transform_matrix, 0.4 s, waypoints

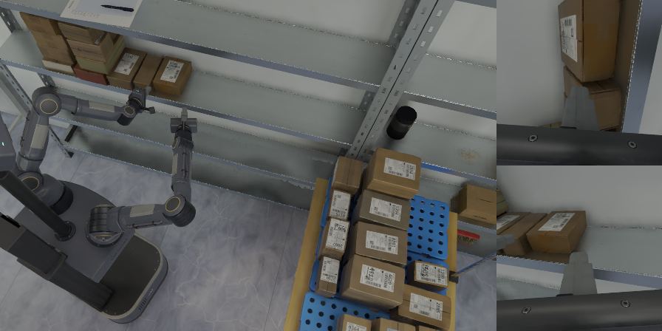R 642 -193 1159, 82 53 -21, 54 -84 -5, 0. L 686 46 1116, 93 21 -31, -32 3 -95, 0. Base. Camera -170 -927 2583, 43 22 -87, 48 -88 2
right matrix: 0.203 0.535 0.820 0.642 0.072 -0.843 0.533 -0.193 0.977 -0.049 -0.210 1.159; gripper: 0.000
left matrix: 0.194 -0.321 0.927 0.686 -0.977 0.027 0.213 0.046 -0.094 -0.947 -0.308 1.116; gripper: 0.000
base: 0.000 0.000 0.000

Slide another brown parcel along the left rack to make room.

right matrix: 0.196 0.543 0.817 0.646 0.077 -0.839 0.539 -0.206 0.978 -0.043 -0.206 1.159
left matrix: 0.237 -0.299 0.924 0.783 -0.971 -0.071 0.227 0.058 -0.002 -0.952 -0.307 1.114
